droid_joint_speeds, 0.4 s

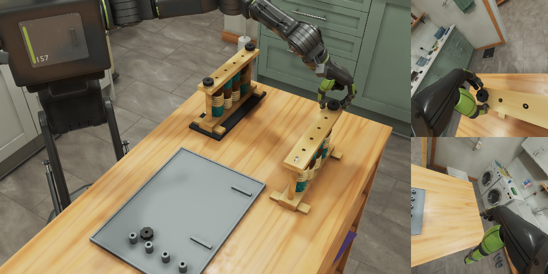R joints 91 33 -55 87 -121 100 -138, 580 -179 341, 0 0 -100, 100 0 0, 96, tips 15 -12 123, 21 106 124, 4 106 125, -13 107 122, -28 104 102. L joints 111 70 -117 62 64 -73 71, 486 682 183, 0 0 -100, -25 -97 0, 43, tips 15 -18 125, 24 -76 126, 6 -76 125, -10 -40 66, -22 -39 57. Torso joints 455. Base. Camera 1302 27 938, -71 24 -66, 34 94 -2

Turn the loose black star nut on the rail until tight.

[0.01, 0.00, 0.00, 0.00, 0.00, 0.01, 0.00, 0.00, 0.000, 0.000, 0.000, 0.000, 0.000, 0.000, 0.000, 0.000, 0.000, 0.000, 0.000, 0.000, 0.000, 0.000, 0.000, -0.31, -0.67, -0.04, -1.06, 0.30, -0.61, 0.87, 0.55, 0.000, 0.000, 0.000, 0.000, 0.000, 0.000, 0.000, 0.000, 0.000, 0.000, 0.000, 0.000, 0.001, 0.000, 0.003, -0.003, 0.000, 0.000, 0.000]
